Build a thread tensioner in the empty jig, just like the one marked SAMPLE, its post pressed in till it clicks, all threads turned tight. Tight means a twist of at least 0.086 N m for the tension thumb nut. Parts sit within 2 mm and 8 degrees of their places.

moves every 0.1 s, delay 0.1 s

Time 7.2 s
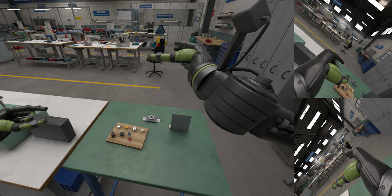C533 R514517334427499569568488572096t515488623i521606624m504606625r487607622l472604602e596558285 L418563322582522553552510415028t515485625i515427626m506457574r490460566l479461560e409627253

R535502492500508500500e520503486 L523527535493511512500t500499499i500505499
R536502492501508500500e520504484 L522529534493511512500t501485496i502518495m500500498r500500498l500499498e493497506
R538503493501509500500e521504482 L522531534493511512500t500497499i500503499m500499500r500499500l500499500e493491511
R539502493500509500500e521503481 L522532533494511512500t500486497i501510497m500500498r500500499l500499499e493491513
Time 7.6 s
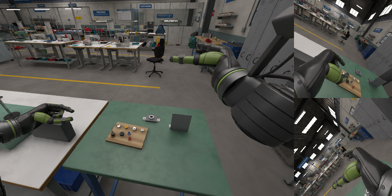C533 R529518332436498577576488564096t515488623i521606624m504606625r487607622l472604602e605559279 L427575336584541535535509407011t516474623i516440623m506457573r490460565l479461559e405624257

R539504493500509500500e520504480 L521535532494510511500t499503502i498490503m500500501r500500501l500500501e494492514
R537503492500509500500e519503479 L520537529494510510500i499492502e496493514
R537502492500509501500e518503478 L518537526495509509500e499495513
R536503493500509501500e517504478 L515538522496507508500e502498510
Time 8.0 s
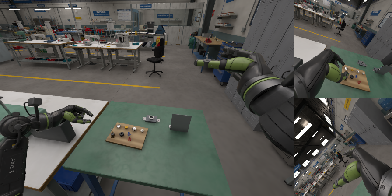C533 R545520330447498585584488553096t515488623i521606624m504606625r487607622l472604602e614561270 L436592349581556517518504402015t515474624i515432625m506456574r490460566l479461560e403621262

R535502493500509500500e516503478 L512537518497505507500e504501506
R532502493500508500500e515503478 L509536512498504505500e506504502
R529502494500507500500 L506532507498503503500e506505499
R526502495500506500500 L503524504499501502500
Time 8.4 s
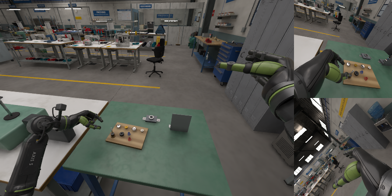C533 R560522328458498591590489542096t515488623i521606624m504606625r487607622l472604602e621562261 L440608356577563508509500400017t515475625i515431625m506456574r490460566l479461560e404621265

R523501495500506500500 L501516501
R519501495500505500500 L500509499
R515501496500504500500 L500504499
R510500498 L500501499
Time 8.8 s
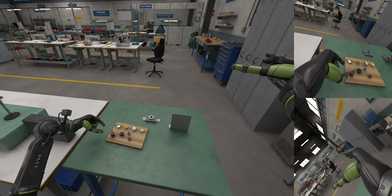C533 R569523326465498594593489535096t515488623i521606624m504606625r487607622l472604602e625563254 L440615357576564507509500400017t515475625i515431625m506456574r490460566l479461560e405622264

R506499498
R503499498500501500500
hold
hold
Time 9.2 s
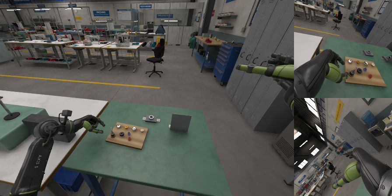C533 R571523326466498594594489533096t515488623i521606624m504606625r487607622l472604602e626564251 L440615357576564507509500400017t515475625i515431625m506456574r490460566l479461560e406623263

R500499499
hold
R501498498 L501497499
hold
L500498498
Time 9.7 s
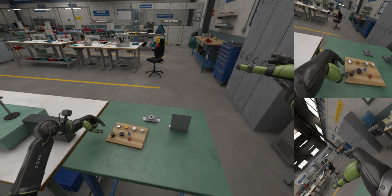C533 R572523326467498594594489533096t515488623i521606624m504606625r487607622l472604602e626564251 L440615357576564507509500400017t515475625i515431625m506456574r490460566l479461560e406622264

hold
L500499499
Lt501499500i500501500
L503501499
L507505498t500499500
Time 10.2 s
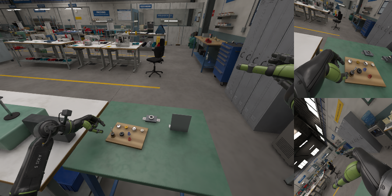C533 R572523326467498594594489533096t515488623i521606624m504606625r487607622l472604602e626564251 L440615357576564507509500400016t515475625i515431625m506456574r490460566l479461560e405622264

L512509498
L515512498
L517514498e512508496
L517514498e513508496
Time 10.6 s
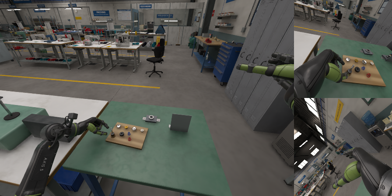C533 R572523326467499594594489533096t515488623i521606624m504606625r487607622l472604602e626564251 L446619357576564507509500400015t515474625i515432625m506456574r490460566l479461560e408624262

L514511497e510506496
L511508498e507504497
L507506498e505503498
L504503498
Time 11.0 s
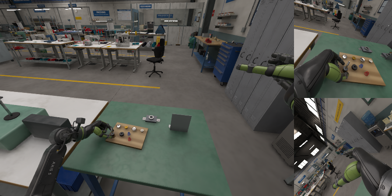C533 R572523326467498594594489533096t515488623i521606624m504606625r487607622l472604602e626564251 L451624357576564507509500400015t515474625i515432625m506456574r490460566l479461560e412627260

L502501499
hold
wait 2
Lt500494500i500505500
hold
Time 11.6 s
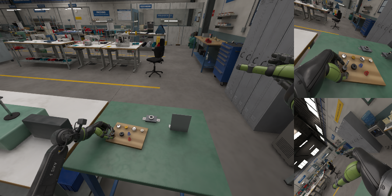C533 R572523326467498594594489533096t515488623i521606624m504606625r487607622l472604602e626564251 L452625356576564507509500400015t515474625i515432625m506456574r490460566l479461560e413628260

Lt500494500i500505500
Lt500494500i500506500
Lt500499500i500505500
Lt500498499i500502499
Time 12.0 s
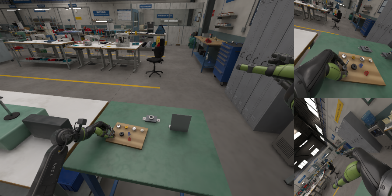C533 R572523326467498594594489533096t515488623i521606624m504606625r487607622l472604602e626564251 L452625356576564507509500400006t515468625i515437626m506456574r490460566l479461560e413628260

Lt501493498i501505498m500500499r500500499l500500499
Lt501488496i501509497m500500497r500500497l500500497
Lt501488496i502510497l501500497
Lm500500497r500500497
